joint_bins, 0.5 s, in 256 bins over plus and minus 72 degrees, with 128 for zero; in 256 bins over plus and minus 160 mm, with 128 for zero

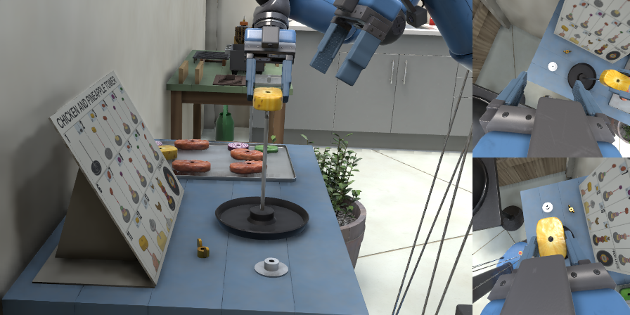R joints -24 25 84 29 -87 -51, 558 115 259, 11 58 -81, 98 -18 0, 54. L joints 17 8 128 6 -109 -8, 503 325 339, 46 5 -88, 10 -100 0, 94. Torso joints 820. Base. Camera 778 1197 474, -14 -94 -30, -99 14 3

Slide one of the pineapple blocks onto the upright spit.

128 128 129 128 127 128 141 128 128 128 128 128 128 255 128 128 128 128
